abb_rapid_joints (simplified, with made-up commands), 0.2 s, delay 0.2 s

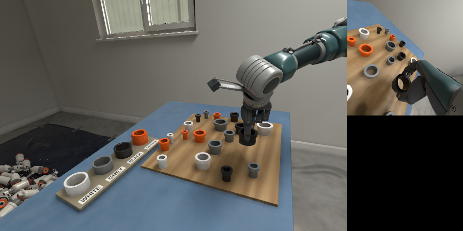R joints 58 98 -69 135 61 -108 137, 294 -435 104, 0 -1 -100, -18 -98 1, 50, tips 15 14 124, 24 78 125, 6 78 125, -10 41 59, -21 40 54. Torso joints 634. Base. Camera 376 125 406, 23 -89 -40, -97 -22 -9
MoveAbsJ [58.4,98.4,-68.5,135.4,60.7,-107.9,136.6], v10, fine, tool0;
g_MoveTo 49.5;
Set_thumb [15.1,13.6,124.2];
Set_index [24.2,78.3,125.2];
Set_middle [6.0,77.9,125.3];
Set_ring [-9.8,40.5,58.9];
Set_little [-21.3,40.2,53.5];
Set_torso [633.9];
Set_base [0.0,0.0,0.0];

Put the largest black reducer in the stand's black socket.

MoveAbsJ [60.4,84.8,-62.8,123.4,55.3,-110.9,125.0], v300, fine, tool0;
g_MoveTo 34.5;
Set_thumb [16.0,27.4,122.3];
Set_index [23.5,70.9,124.5];
Set_middle [5.9,70.5,123.4];
Set_ring [-9.8,41.1,56.8];
Set_little [-21.4,41.2,51.5];
Set_base [-0.1,0.0,0.0];
